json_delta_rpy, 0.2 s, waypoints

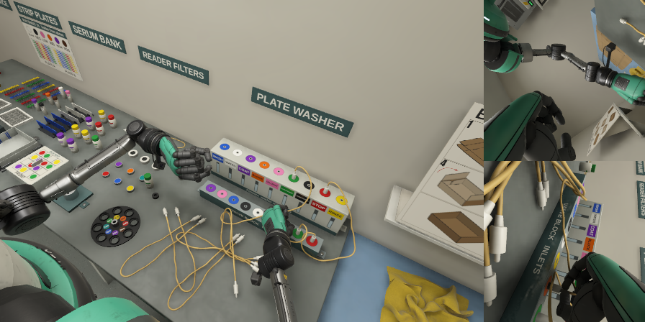R 557 -233 67, 80 -34 -49, 39 92 2, 0, tips 16 39 106, 19 53 109, 7 45 63, -10 43 56, -22 42 51. L 460 -36 280, 54 -84 10, 84 54 0, 6, tips 17 -32 106, 18 -62 108, 6 -44 74, -10 -40 66, -21 -39 59. Base. Camera 77 -306 754, 63 32 -70, 51 -86 7

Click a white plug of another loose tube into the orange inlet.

{"right": {"position": {"x": 1.5, "y": 1.6, "z": -0.5}, "rotation": {"roll": -0.2, "pitch": 0.6, "yaw": 0.3}, "thumb": {"thumb_x": 3.9, "thumb_y": 18.5, "thumb_z": -12.2}, "index": {"index_x": 4.7, "index_y": -18.4, "index_z": -13.8}, "middle": {"middle_x": 0.0, "middle_y": 0.0, "middle_z": -0.1}, "ring": {"ring_x": -0.1, "ring_y": 0.2, "ring_z": -0.2}, "little": {"little_x": 0.6, "little_y": -1.0, "little_z": 0.8}}, "left": {"position": {"x": 2.4, "y": -0.5, "z": -0.9}, "rotation": {"roll": -0.4, "pitch": 0.2, "yaw": 0.0}, "thumb": {"thumb_x": -0.1, "thumb_y": 0.3, "thumb_z": 0.0}, "index": {"index_x": 0.0, "index_y": -0.4, "index_z": 0.5}, "middle": {"middle_x": -0.4, "middle_y": -0.2, "middle_z": -0.9}, "ring": {"ring_x": -0.1, "ring_y": 0.4, "ring_z": -0.3}, "little": {"little_x": 0.2, "little_y": 0.0, "little_z": 0.0}}, "base": {"forward": -0.1, "left": 0.5, "turn_left": 0.0}}
